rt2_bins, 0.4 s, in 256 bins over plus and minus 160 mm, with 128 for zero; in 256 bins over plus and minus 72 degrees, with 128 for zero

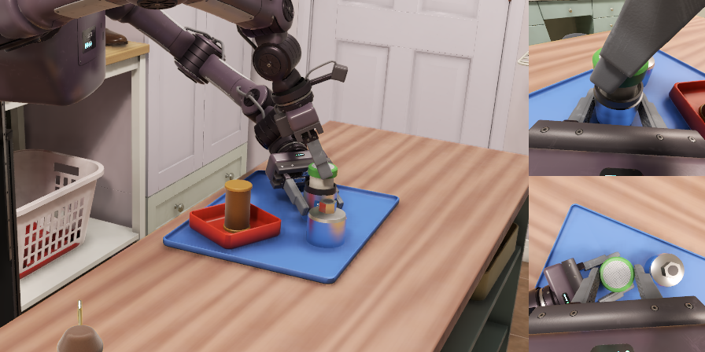R 566 -81 104, 42 8 -90, 19 -98 0, 51. L 568 -85 32, 48 -79 -39, -85 -52 0, 58. Base. Camera 602 -1488 591, -9 94 -34, 99 11 5

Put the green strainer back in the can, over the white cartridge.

0 128 128 128 128 128 128 93 128 128 128 128 128 128 143 128 128 128
